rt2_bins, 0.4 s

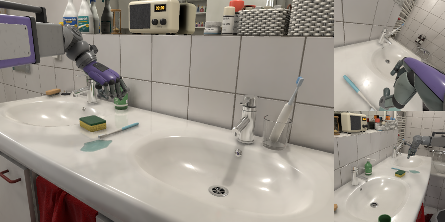R 327 561 971, 14 17 -98, 85 -53 3, 20, tips 17 20 105, 17 73 105, 6 36 87, -9 32 79, -18 32 71. Camera 371 -249 1162, 15 95 -27, 99 -15 3

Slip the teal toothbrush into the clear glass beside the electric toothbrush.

0 130 166 68 143 123 87 225 129 129 128 129 126 128 128 128 128 128 128 128 128 128 128
